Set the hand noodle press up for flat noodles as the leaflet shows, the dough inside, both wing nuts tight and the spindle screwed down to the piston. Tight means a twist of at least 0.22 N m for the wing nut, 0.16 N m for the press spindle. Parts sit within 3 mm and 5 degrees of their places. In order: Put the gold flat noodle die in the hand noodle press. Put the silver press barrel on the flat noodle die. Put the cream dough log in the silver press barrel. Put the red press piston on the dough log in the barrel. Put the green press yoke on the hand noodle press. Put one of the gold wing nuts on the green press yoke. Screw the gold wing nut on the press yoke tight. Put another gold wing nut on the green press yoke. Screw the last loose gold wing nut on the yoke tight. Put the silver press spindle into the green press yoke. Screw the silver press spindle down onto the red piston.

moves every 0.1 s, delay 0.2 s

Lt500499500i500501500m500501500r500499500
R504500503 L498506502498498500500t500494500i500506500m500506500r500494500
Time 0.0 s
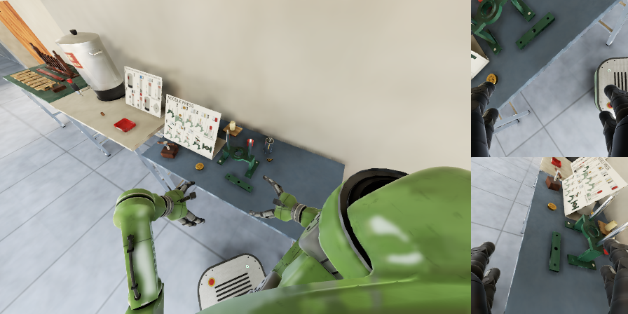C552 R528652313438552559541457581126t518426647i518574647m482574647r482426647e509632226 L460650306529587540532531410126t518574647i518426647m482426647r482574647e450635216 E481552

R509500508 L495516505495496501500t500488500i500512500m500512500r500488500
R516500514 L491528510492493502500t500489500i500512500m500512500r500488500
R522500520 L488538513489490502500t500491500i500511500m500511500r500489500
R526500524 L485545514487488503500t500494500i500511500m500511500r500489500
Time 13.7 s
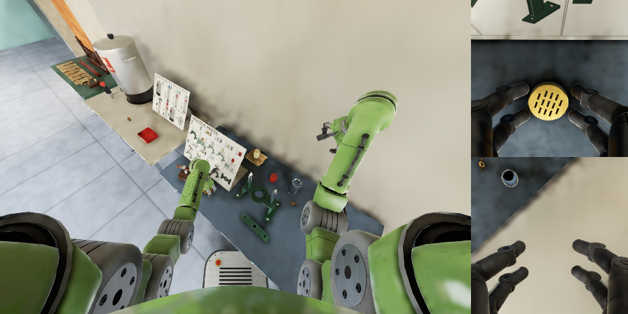C555 R596616346526587543475463590056t518464647i518536647m482536647r482464647e562621272 L460721343500600500574500433047t518532647i518468646m482468646r482532646e453641268 E500554

Lt500495500i500505500m500505500r500495500
Lt500495500i500505500m500505500r500495500
Lt500498500i500501500m500501500r500495500
Lt500497499i500504499m500504499r500496499
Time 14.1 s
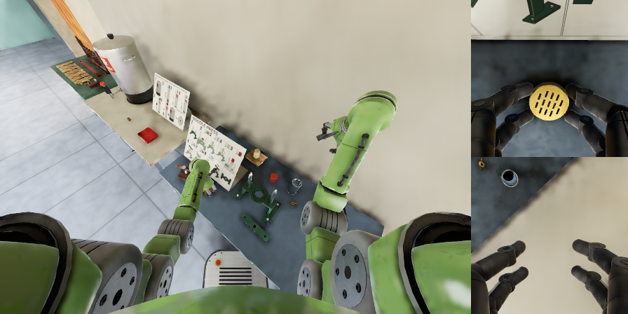C555 R596616346526587543475463590056t518464647i518536647m482536647r482464647e562621272 L460721343500600500574500433036t518526647i518473647m482473647r482526646e453641268 E500554

Lt500490497i500515496m500515496r500486496
Lt500483494i500525491m500525491r500477491
Lt500481492i500527489m500527489r500474489
Lt500482493m500526490
L499498499m500525490r500475490
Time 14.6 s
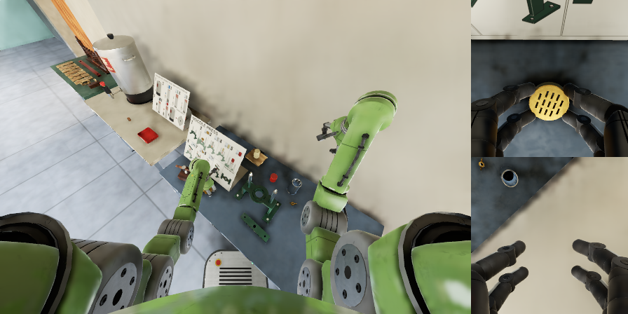C555 R596616346526587543475463590056t518464647i518536647m482536647r482464647e562621272 L460722343500600500574500433030t519523646i518476646m482476646r482523646e453641268 E500554

L500492499
L501484498
L506475496500503500500
L512468492500505500500
L520463488500508501500
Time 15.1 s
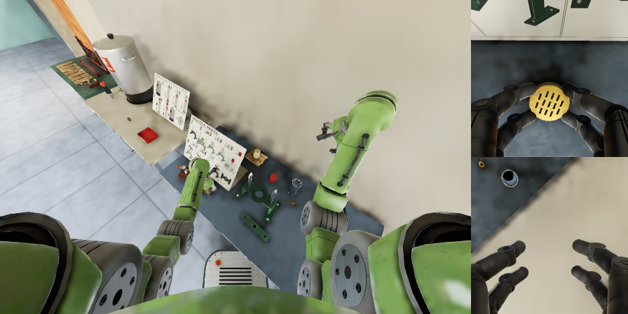C555 R596616345526587543475463590056t518464647i518536647m482536647r482464647e562621272 L460719343500600500574500433030t519522646i518476646m482477646r482523646e453641267 E500554

L526460484500511500500
L530459482499512500500
L531459482499513500500
L532460483499514500500
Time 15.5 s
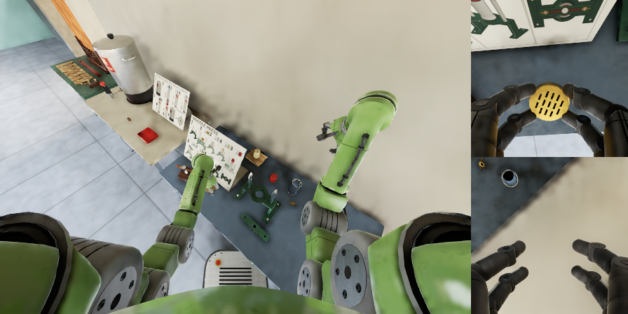C555 R596616345526587543475463590056t518464647i518536647m482536647r482464647e562621272 L468705338500600501567501425030t519522646i518476646m482477646r482523646e454640262 E500554

L533460483499514500500
L534461484499515500500
L535462484499516500500
L536462485499516499500
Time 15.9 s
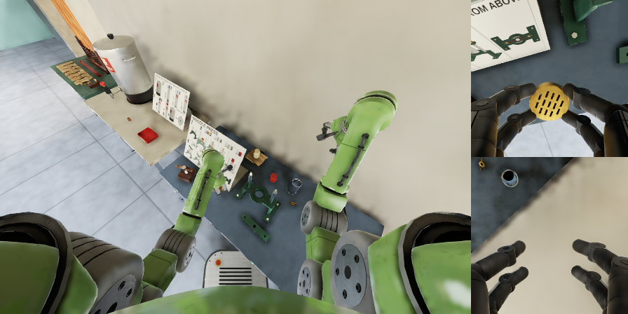C555 R596616346526587543475463590056t518464647i518536647m482536647r482464647e562621273 L480688332499600501551501414030t519522646i518476646m482477646r482523646e456636258 E500554

L537462486499516499500
L537462486499516500500
L538464487499516500500
L540468492499516500500
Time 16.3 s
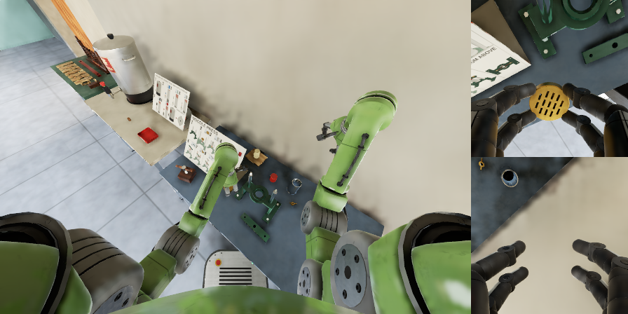C555 R596616346526587543475463590056t518464647i518536647m482536647r482464647e562621273 L495673325500600501531501405030t519522646i518476646m482477646r482523646e460630259 E500554

L543473499499516500500
L546479505499516500500
L548484510500516499500
L543490511500514499500
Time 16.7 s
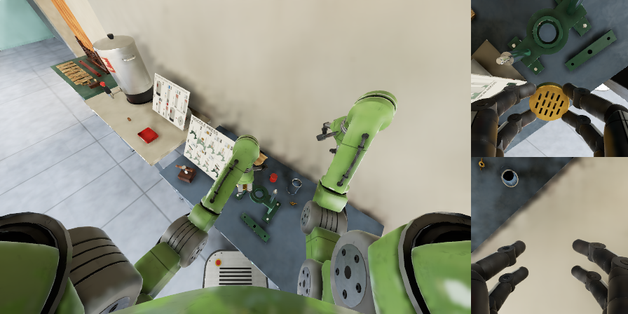C555 R596616346526587543475463590056t518464647i518536647m482536647r482464647e562621273 L511660322499600500509501400030t519522646i518476646m482477646r482523646e468621264 E500554

L536494509500512499500
L524499505501508499500
L512503502501505499500
L503502500
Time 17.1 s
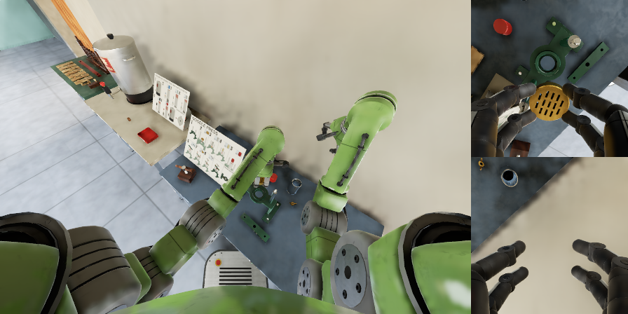C555 R596617346526587543475463590056t518464647i518536647m482536647r482464647e562621272 L529656326499600500489499401030t519522646i518476646m482477646r482523646e479615272 E500554

hold
L499499499
hold
L500501499t499483494i501525490m501525490r501475490
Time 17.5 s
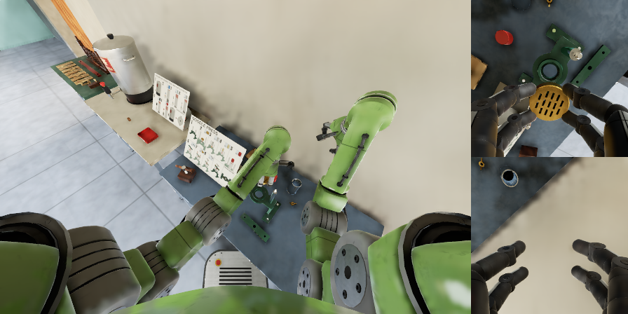C555 R596616345526587543475463590056t518464647i518536647m482536647r482464647e562621272 L533657327499600500484500401030t519522646i518476646m482477646r482523646e482616273 E500554

L499506499i501525490m501525490r501475490
L498514498500500499500i501525490m501525490r501475490
L497524497i501525490m501525490r501475490
L498534497i501525490m501525490r501475490
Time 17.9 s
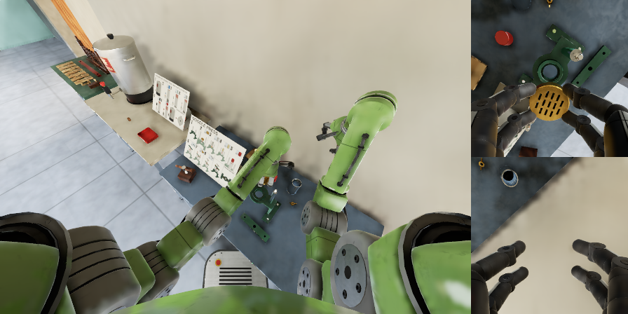C555 R596617346525587543475463590056t518464647i518536647m482536647r482464647e562621272 L533658327500600500484500401030t519522646i518476646m482477646r482523646e482616273 E500554

L498541498i501526490m501525490r501475490
L499543499i501526490m501525490r501475490
L499541499i502525490m502525490r502475490
L499539499i502525490m502525490r502475490
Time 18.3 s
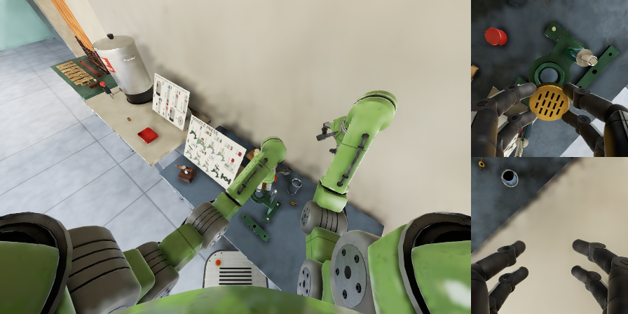C555 R596616346526587543475463590056t518464647i518536647m482536647r482464647e562621272 L533671327500600500484500401030t519522646i518476646m482477646r482523646e480623272 E500554

L499533498i502525490m502525490r502475490
L499525498i502525490m502525490r502475490
L499516499i502525490m502525490r502475490
L499510499i502525490m502525490r502475490
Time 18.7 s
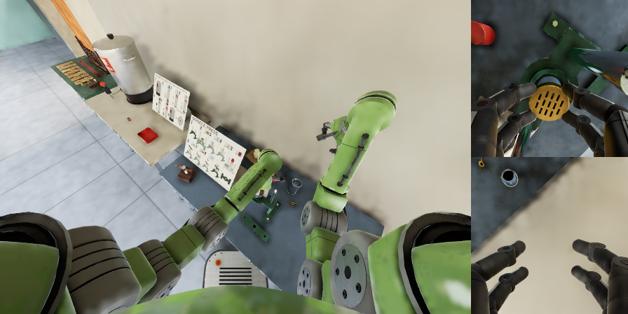C555 R596616345526587543475463590056t518464647i518536647m482536647r482464647e562621272 L532688327500600500484500401030t519522646i518476646m482477646r482523646e479629271 E500554

L499504499i502526490m502525490r502475490
Li502526490m502525490r502475490
L499499499i502525490m502525490r502475490
Li502525490m502525490r502475490
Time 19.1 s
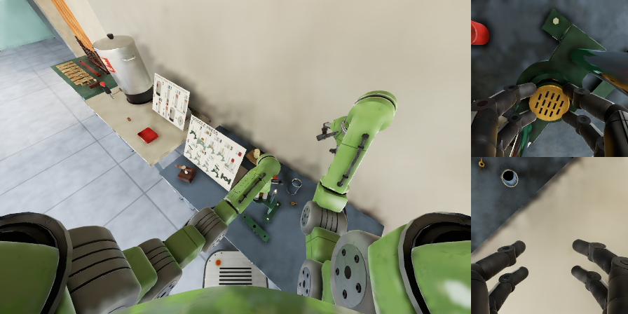C555 R596616346526587543475463590056t518464647i518536647m482536647r482464647e562621272 L533693327500600500484500401030t519522646i518476646m482477646r482523646e479630271 E500554

Li502525490m502525490r502475490
L499500499i502526490m502525490r502475490
L499501499i502526490m502525490r502475490
L499502499i502526490m502525490r502475490
L499503499i502525490m502525490r502475490
L499503499i502525490m502525490r502475490
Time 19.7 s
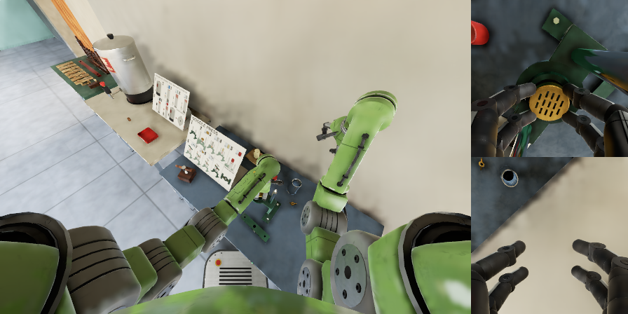C555 R596616346526587543475463590056t518464647i518536647m482536647r482464647e562621272 L533694327500600500484500401030t519522646i518476646m482477646r482523646e479631271 E500554

L499502499i502526490m502525490r502475490
L499500499500500500500i502526490m502525490r502475490
Li502526490m502525490r502475490
Li502525490m502525490r502475490
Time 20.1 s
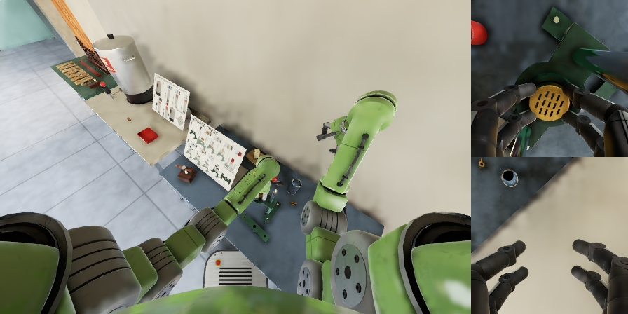C555 R596616346526587543475463590056t518464647i518536647m482536647r482464647e562621272 L533695327500600500484500401030t519522646i518476646m482477646r482523646e479631271 E500554

Li502525490m502525490r502475490
Li502526490m502525490r502475490
Li502526490m502525490r502475490
L499499499t499491497i501513496m501513496r501487496
Lt500499500i500501500m500501500r500499500
Lt500501500i500499500m500499500r500501500
Lt500501500i500499500m500499500r500501500
Lt500502500i500499500m500499500r500501500
Lt500502500i500498500m500498500r500502500
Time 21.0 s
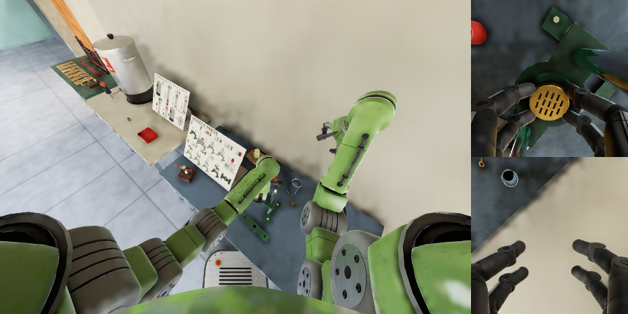C555 R596616346526587543475463590056t518464647i518536647m482536647r482464647e562621272 L533696327500600500484500401033t519524647i518475647m482475646r482525646e479631271 E500554

Lt500506500i500495500m500495500r500505500
hold
Lt499504500
hold
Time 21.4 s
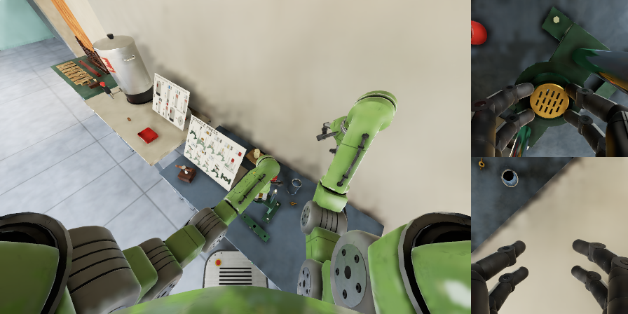C555 R596616346526587543475463590056t518464647i518536647m482536647r482464647e562621272 L533695327500600500484500401039t519527647i518472647m482472647r482527646e479631271 E500554

Lr500501500
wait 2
R498508498500505503500 L499492499
R496518498500512507500 L499483499
R495530498499519512500 L499473499
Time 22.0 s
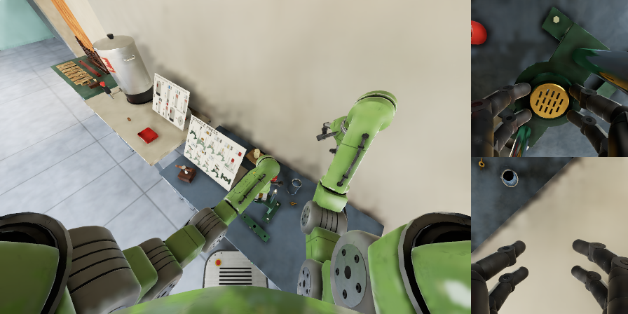C555 R596617346525587543476463590056t518464647i518536647m482536647r482464647e562621272 L532695327500600500484500401046t518531647i518469647m482469647r482531646e479631271 E500554

R494537497499523514500 L499467499
R494542497498526515500 L500463499
R494545497498528515500 L499462499
R494548497497529514500 L499462499
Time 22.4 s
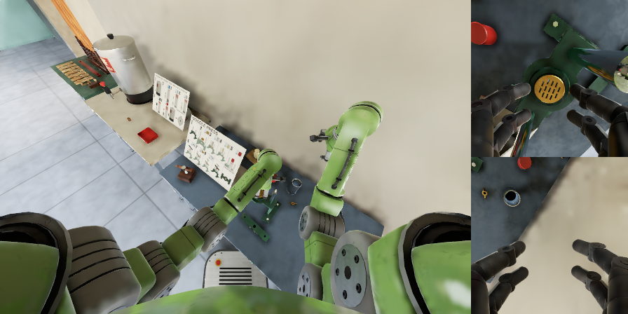C555 R594630345521591535508463593056t518464647i518536647m482536647r482464647e560623270 L533684327501600500484501401046t518531647i518469647m482469646r482531646e479628271 E500554

R494549496497529513500 L499462499
R494549496496529512500 L497463499
R494550496496529511500 L494464499501498500500
R493549497495530510500 L485469499503495500500
